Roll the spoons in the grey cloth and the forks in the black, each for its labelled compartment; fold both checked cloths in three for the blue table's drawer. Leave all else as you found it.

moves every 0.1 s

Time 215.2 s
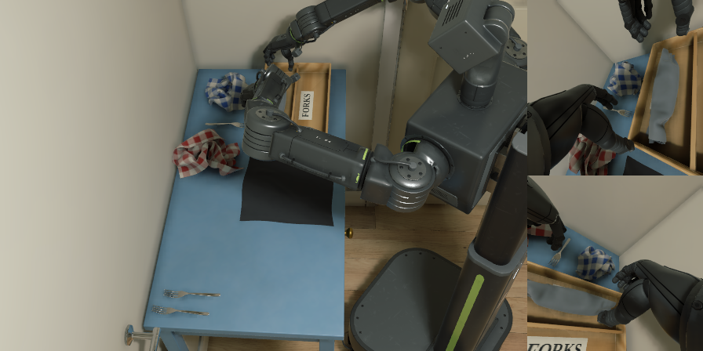C553 R486807578499600500412499547054t513506605i518573605m503573605r490573602l477575592e577735569 L468816545501600499566499425064t513499604i520422605m505422605r492466556l482467550e480744457

R502487477500503500500 L481501490500523500500i500501500m500501500
R502486477500504500500 L481501490500523500500t500492500i500504500m500504499r500500499l500500499e494502486
R502487477500504500500 L482500490500523500500t500497500m500503500e495503487
R503487478500504500500 L482500490501523500500t500497500i500505500m500505500
R503487479 L482499490501522500500t500499500i500501500m500501500
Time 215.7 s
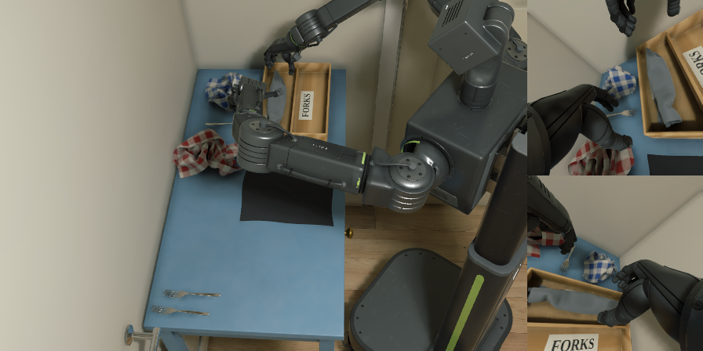C553 R486802569500600501414499551054t513506605i518573605m503573605r490573602l477575592e576729567 L460817541501600499537499407053t513493605i520427605m505428605r492466555l482467550e477745450

R502487479499503500500 L483500491501522500500t500493500i500503500m500504500
R502488480499503499500 L483500491501521501500t500499500m500502500r500500501l500500501
R502488481500503499500 L485500492501520501500t500497500i500504500m500505500
R502489482500503500500 L486500492501518501500t500501500i500501500m500501500
R502490484 L488500492500517500500t500494500i500502500m500503500r500500499l501500499
